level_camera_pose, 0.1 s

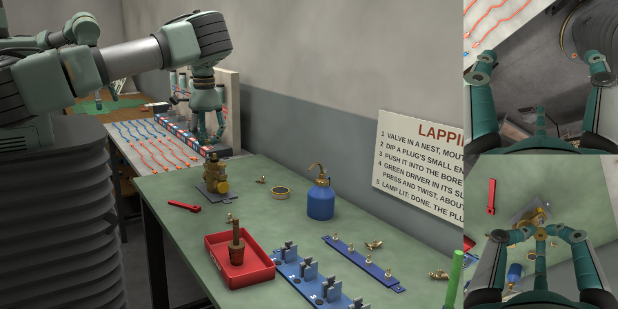R -79 322 1074, 0 100 -1, 65 0 76, 18, tips 0 -17 146, 15 8 146, -14 8 146. L -461 247 1295, 0 100 0, 43 0 -90, 142, tips 0 82 147, 71 -41 147, -71 -41 147. Base. Camera 468, -1 32 95, 100 3 0
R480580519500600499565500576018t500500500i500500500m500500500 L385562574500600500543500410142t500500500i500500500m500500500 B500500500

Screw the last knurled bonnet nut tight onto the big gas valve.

R480582518500600499565501576003t500513494i485490491m516491491
